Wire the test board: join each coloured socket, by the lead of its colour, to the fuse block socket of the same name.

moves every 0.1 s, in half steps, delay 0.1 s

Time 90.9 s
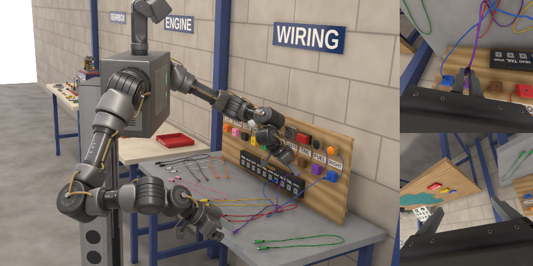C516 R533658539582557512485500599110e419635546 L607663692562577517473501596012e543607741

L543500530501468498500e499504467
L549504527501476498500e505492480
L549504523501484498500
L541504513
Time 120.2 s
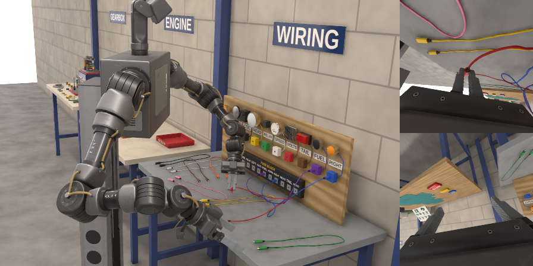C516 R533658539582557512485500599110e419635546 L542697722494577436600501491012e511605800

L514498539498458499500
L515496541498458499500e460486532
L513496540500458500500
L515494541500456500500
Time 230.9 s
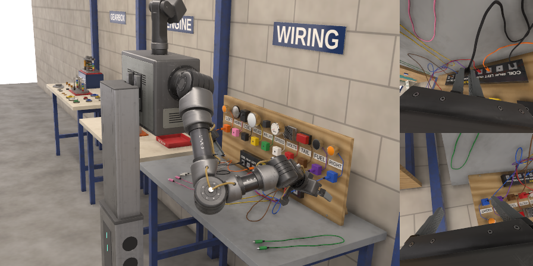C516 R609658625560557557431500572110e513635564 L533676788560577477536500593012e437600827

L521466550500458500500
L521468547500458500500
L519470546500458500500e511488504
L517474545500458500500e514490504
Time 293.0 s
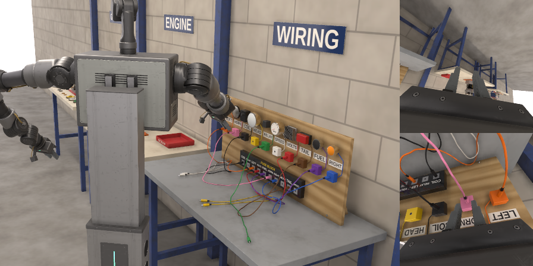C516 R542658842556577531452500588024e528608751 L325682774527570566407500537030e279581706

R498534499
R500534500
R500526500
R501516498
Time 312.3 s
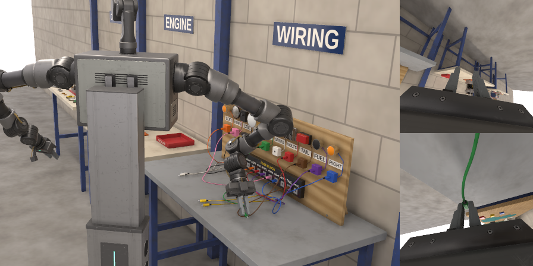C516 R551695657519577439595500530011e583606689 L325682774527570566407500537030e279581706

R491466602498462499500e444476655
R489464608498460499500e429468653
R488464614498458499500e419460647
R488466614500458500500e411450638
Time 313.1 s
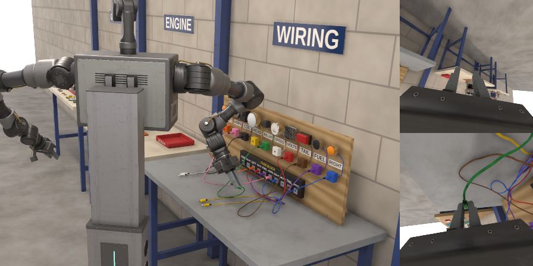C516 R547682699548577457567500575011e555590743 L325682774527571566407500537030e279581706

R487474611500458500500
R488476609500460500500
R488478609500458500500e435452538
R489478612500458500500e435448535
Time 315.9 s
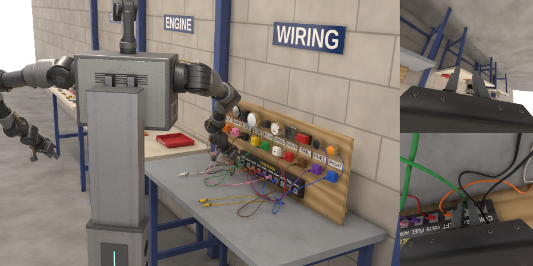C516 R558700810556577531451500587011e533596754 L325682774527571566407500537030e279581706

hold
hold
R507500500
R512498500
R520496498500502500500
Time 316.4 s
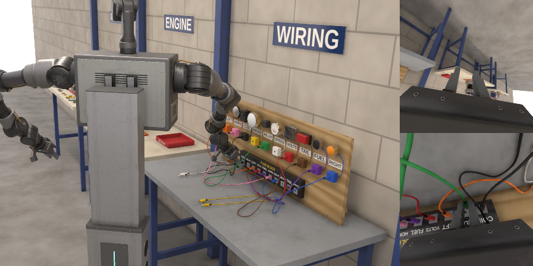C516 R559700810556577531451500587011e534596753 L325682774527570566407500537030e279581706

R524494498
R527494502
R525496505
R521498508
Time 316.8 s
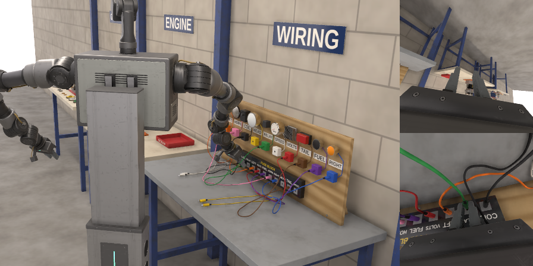C516 R563699810556577531452500588011e536596753 L325682774527570566407500538030e279581706

R520498510
R527496514
R529498517501500498500
R531498518
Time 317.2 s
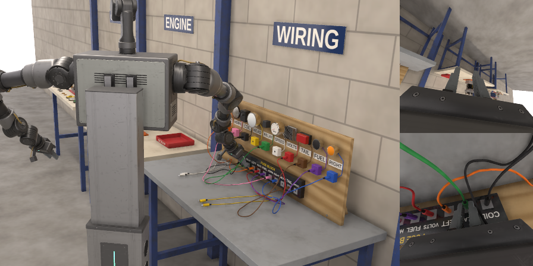C516 R565699810555578530452501588011e536596753 L325682774527570566407500537030e279581706

R527498516
hold
hold
hold
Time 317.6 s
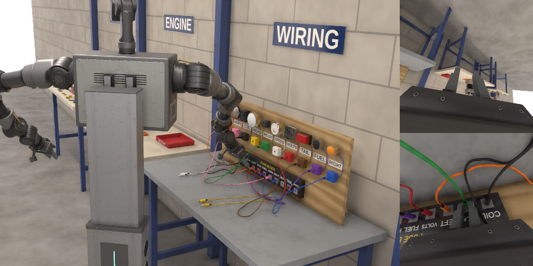C516 R567699811555579529452501588011e536597752 L325682773527570566407500537030e279581705

R512498507
R500500500
R498500499
hold
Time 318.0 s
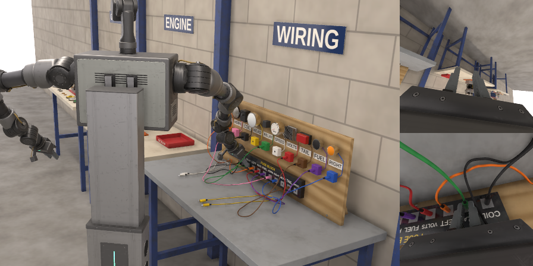C516 R567699811556577530452501588011e536596753 L325682774527571566407500538030e279581706

R498500499
hold
hold
R498500499500500500519
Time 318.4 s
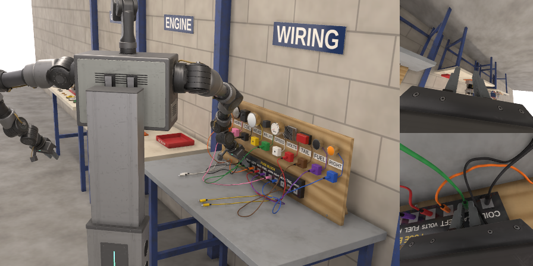C516 R567699811557577531452500588011e536596753 L325682774527570566407500538030e279581706

hold
hold
hold
hold
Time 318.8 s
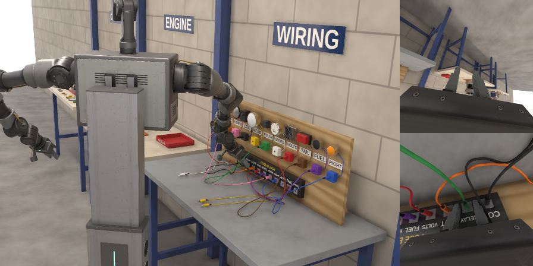C516 R566699811557577531452500588030e536596753 L325682774527570566407500537030e279581706

hold
hold
hold
R498496499
R495490497
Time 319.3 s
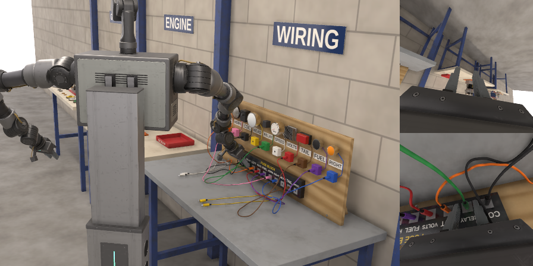C516 R566699811557577531452500588030e536596753 L325682774527570566407500537030e279581706

R482480491
R468468483
R449456472
R431446463
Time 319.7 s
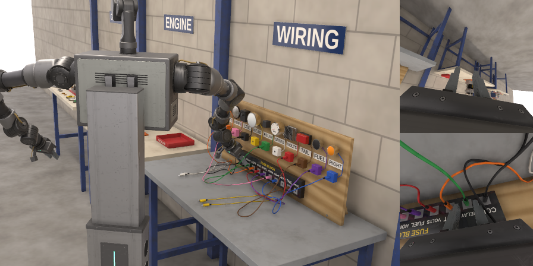C516 R562695809557577531452500588030e538592753 L325682774527571566407500537030e279581706

R422444456
R417444452500502500500
R425452450500508500500
R436460450499514502500
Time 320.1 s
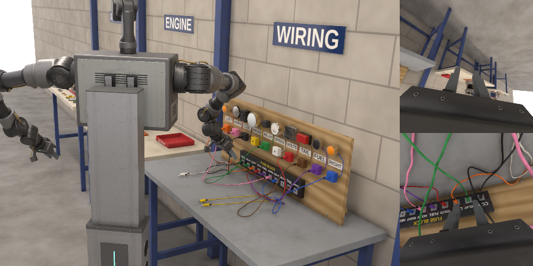C516 R547684800556577531452500588030e539583755 L325682774527570566407500537030e279581706

R458472449499522502500
R477482449500532500500
R490492447502538501500e472500511
R497498447502542501500e465488516
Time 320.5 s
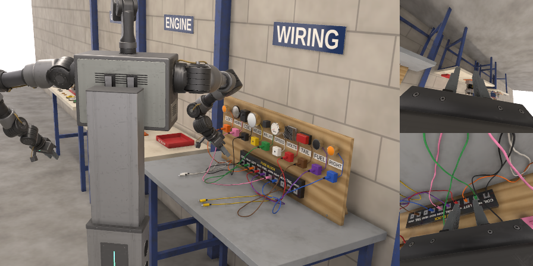C516 R539678790560577522467499594030e535581757 L325682774527570566407500537030e279581706

R499498448502542501500e465480516
R499498448500542500500e466482514
R497500447500542500500e469484512
R497502447502542501500e481492508
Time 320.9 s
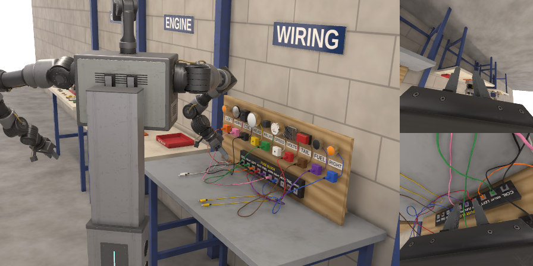C516 R539678780563577505495498600030e529578760 L325682774527570566407500537030e279581706

R497502447502542501500e497500501
R494502448502542501500e497500501
R493504449500542500500e495498501
R490504450500540500500e497500501
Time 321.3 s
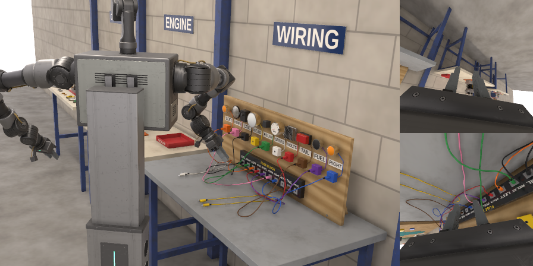C516 R538679770562578488523496597030e527577761 L325682774527570566407500537030e279581706

R489504452500542500500e497496501
R488504451500542500500e500498500
R488506453500542500500e509504496
R488508451502542501500e514504497
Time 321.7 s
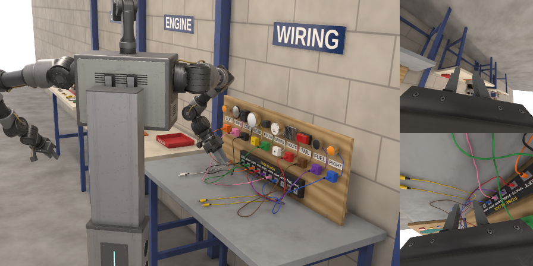C516 R535679760556578472550496587030e526577761 L325682774527570566407500537030e279581706

R488508453502540501500e514498497
R486508454500540500500
R483508457500542500500
R481508458500542500500
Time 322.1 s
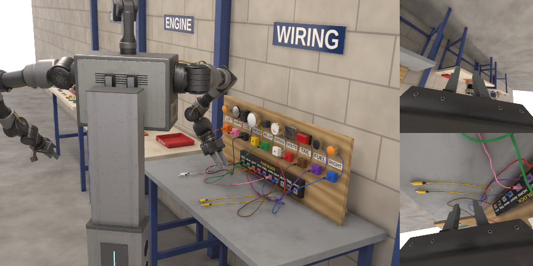C516 R533681751546578458572495570030e529577760 L325682774527570566407500537030e279581706

R482508459500542500500
R482510459500542500500
R480512460500542500500
R479512462500542500500
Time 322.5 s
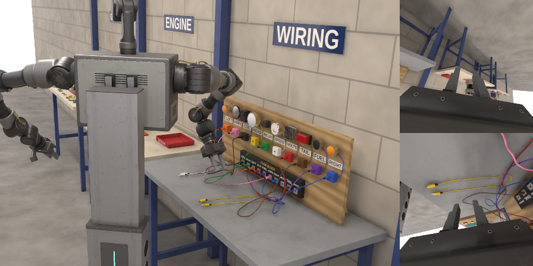C516 R529683743533578447588495546030e535580758 L325682774527570566407500538030e279581706

R478512466499542502500
R477512468499542502500
R479514469499542502500
R478514471500542500500
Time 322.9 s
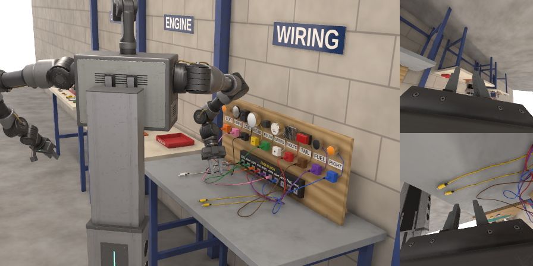C516 R525685736516578439598495520030e542584753 L325682774527570566407500538030e279581706

R478514471500542500500
R478514475499540502500
R478514478499540502500
R477516479499542502500
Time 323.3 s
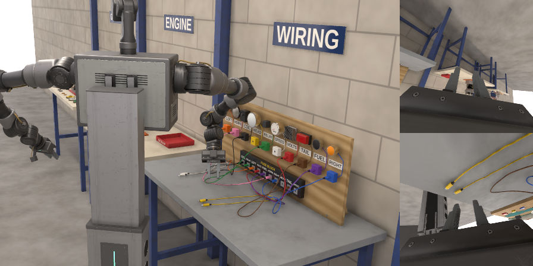C516 R520688731498578437600495492030e551588748 L325682774527570566407500538030e279581706

R479516480499542502500
R480518483501542503500
R480518483502542501500
R480516486502542501500
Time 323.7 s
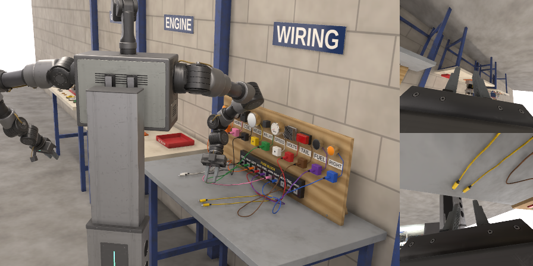C516 R516691727480577440593496464030e559592740 L325682774527570566407500538030e279581706

R481516489501542503500
R483516490501542503500
R484516492501542503500
R484516495501542503500
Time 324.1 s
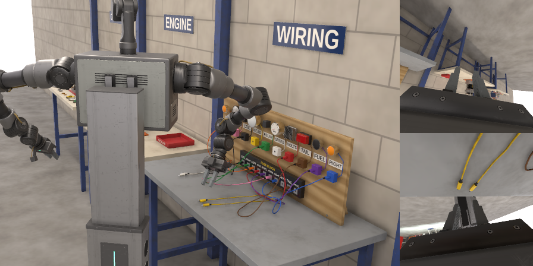C516 R512695725463577449579497439030e567596730 L325682774527570566407500538030e279581706

R486518496501540503500
R488522497501540503500
R489522498501538503500
R493522500501536503500
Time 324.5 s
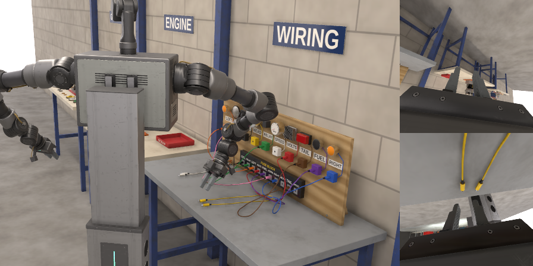C516 R509699724449577461560498420030e573599720 L325682774527570566407500538030e279581706

R495518501502528501500
R496514500502520501500
R497508501502512501500
hold
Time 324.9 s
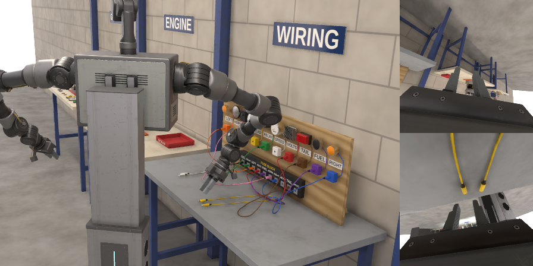C516 R508702724443577471545499411030e576602713 L325682774527570566407500538030e279581706

R500500500
hold
hold
R501506498
R501514498
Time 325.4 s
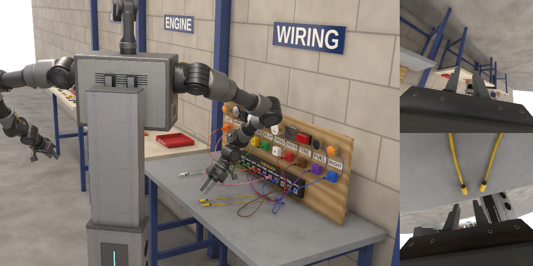C516 R508702725442577472544500410030e576602712 L325682774527570566407500537030e279581706

R501526498
R503536499500502500500
R503538499
R503534499
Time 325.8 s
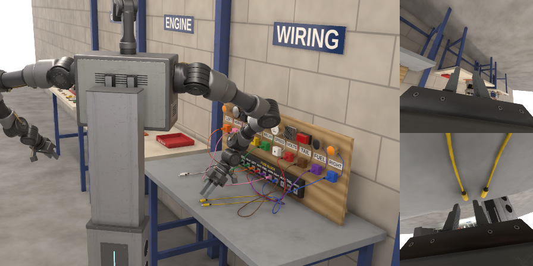C516 R509708724442576472543500410030e575605712 L325682774527571566407500537030e279581706

R502524501
R500516500
hold
hold
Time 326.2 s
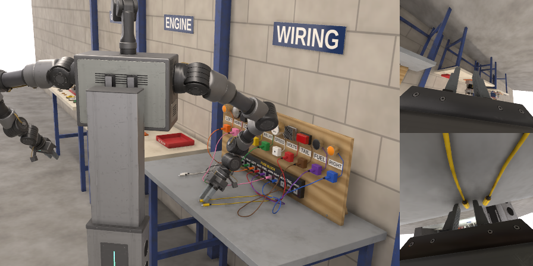C516 R509712724442576472543500410030e573608713 L325682774527571566407500537030e279581706

hold
R500500500500500500470
hold
hold
hold
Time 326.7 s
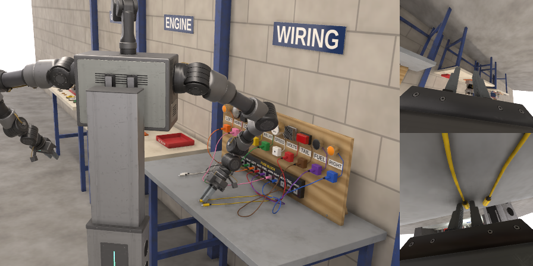C516 R509712724442576472543500410012e572609713 L325682774527570566407500537030e279581706

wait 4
R500490500
R502480501
R502464504500504500500
R500454507501508503500
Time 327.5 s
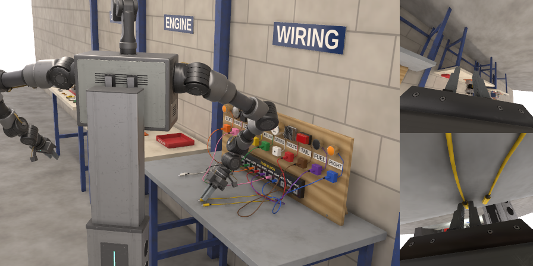C516 R509710724442577472543500410012e573607712 L325682774527571566407500537030e279581706

R501446514500514504500
R503444523500522507500e529466475
R507450532500530512500
R507458539502536513500
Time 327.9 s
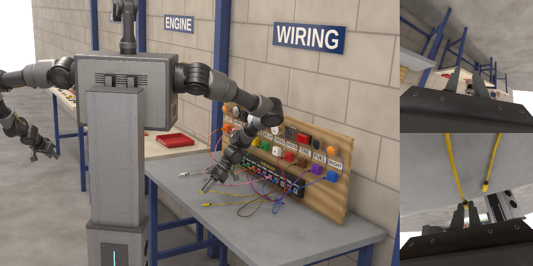C516 R509701727438575478534501406012e578602708 L325682774527570566407500537030e279581706

R508464542502540513500
R508464542503540511500
R509466543503540511500
R511466544503542511500
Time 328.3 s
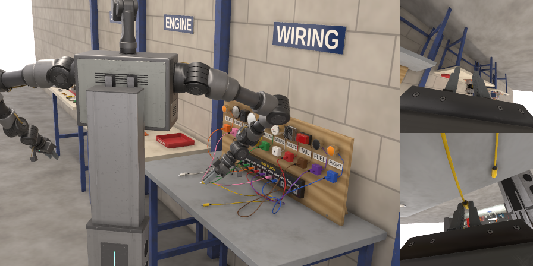C516 R511693735429570496509503400012e583598700 L325682774527570566407500538030e279581706

R512466542504542509500
R514466543504542509500
R514468543505540508500
R517468543505542508500
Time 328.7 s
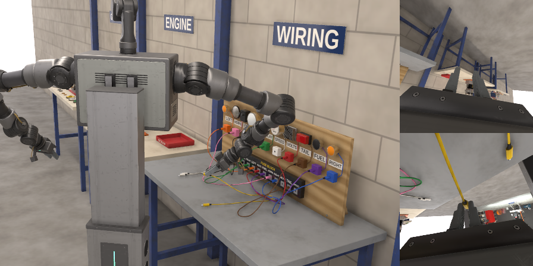C516 R513686744426565518481505402012e587596691 L325682774527570566407500538030e279581706

R517470543506542506500
R517470543506542506500
R519472542506542506500
R519472542504542505500
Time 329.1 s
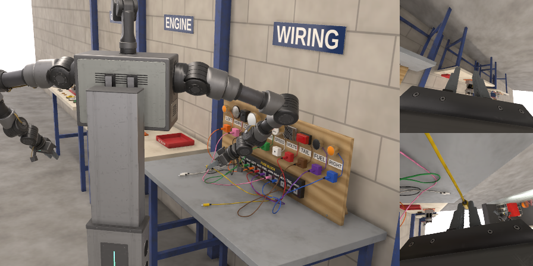C516 R516680752432561540454507411012e589594685 L325682774527570566407500538030e279581706

R520472540504542505500
R520472540505542503500
R523474539503542502500
R521476538503542502500e500502500
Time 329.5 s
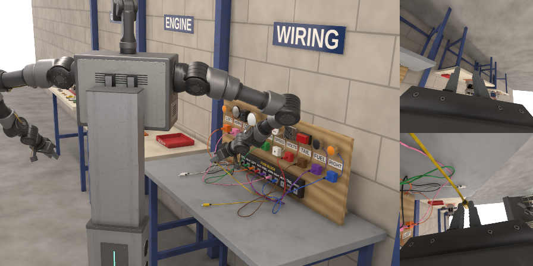C516 R520675760445558560431507428012e589594681 L325682774527570566407500537030e279581706

R523478539502542501500
R524478538503542499500
R525478536503542499500
R528480535502542501500
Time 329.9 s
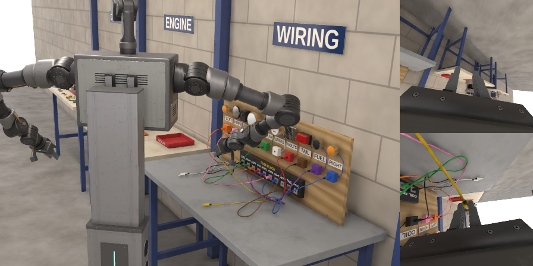C516 R525670768463557574413508451012e589595681 L325682774527571566407500537030e279581706

R528480535500542500500
R526482534498542499500
R526484534498542499500
R527486533498542499500
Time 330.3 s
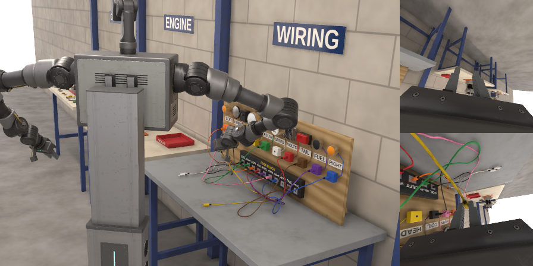C516 R530666775486557581403508478012e587598683 L325682774527570566407500537030e279581706

R528486531497542501500
R529486529497542501500
R530488527496542500500
R529490529495542501500e482518543
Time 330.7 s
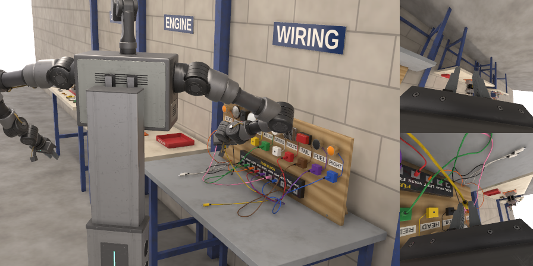C516 R536664781509558581400507506012e584604688 L325682774527570566407500537030e279581706

R529492529493542503500
R527492528493542503500
R525494524493540503500
R524496522492538505500
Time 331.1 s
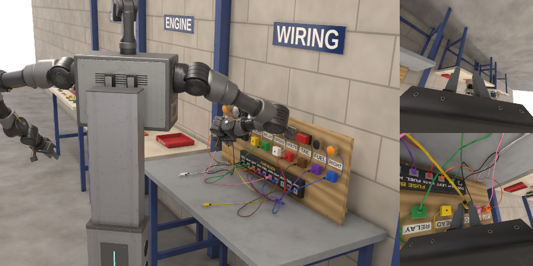C516 R542662787530561573406507533012e580607696 L325682774527571566407500537030e279581706

R526498518494538506500
R530500513493542508500
R528496519493542508500
R524502519492540509500
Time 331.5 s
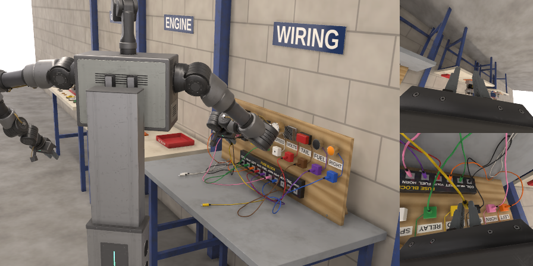C516 R547661790545566560418505557012e566627695 L325682774527570566407500537030e279581706

R526502523494540510500
R527504521496540511500
R535506523496536511500
R539508528498532511500
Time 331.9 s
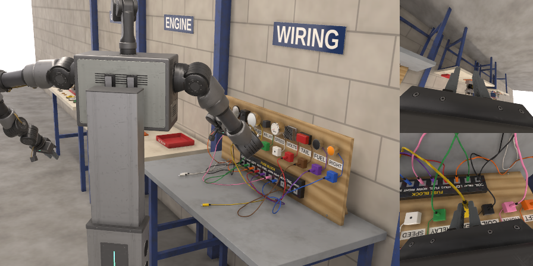C516 R552662794554572543436503577012e554636701 L325682774527571566407500537030e279581706

R543508533499524509500
R542508535499516506500
R535506530
R524504522
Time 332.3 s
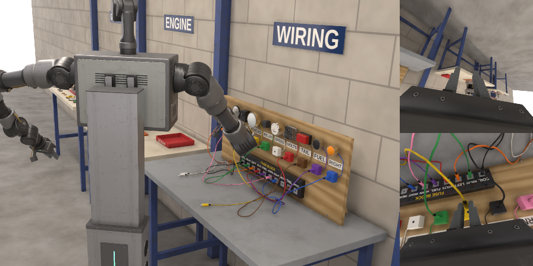C516 R560664800556576532450501587012e550635709 L325682774527570566407500537030e279581706

R513502510502500501500
R505500503
hold
hold
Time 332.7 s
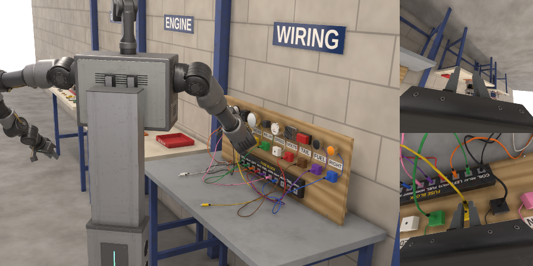C516 R563665803556577531452500587012e549634711 L325682774527570566407500537030e279581706

hold
R507498500
R514496499
R522494499
R525494501499502502500
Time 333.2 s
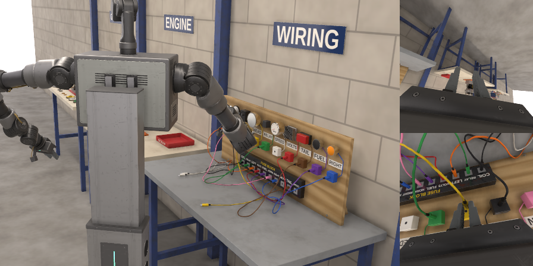C516 R564665803556577531451500587012e550634711 L325682774527571566407500537030e279581706

R526494506
R524496510
R522496513
R526498515
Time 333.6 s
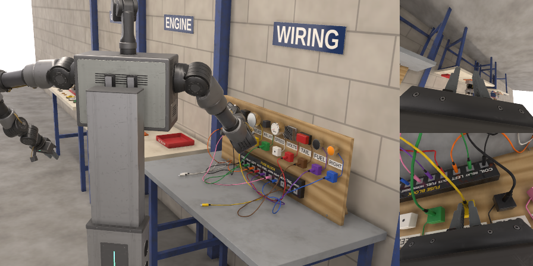C516 R569664804555578530452500588012e550634712 L325682774527570566407500537030e279581706

R526496515
R526496515
R526496515
hold
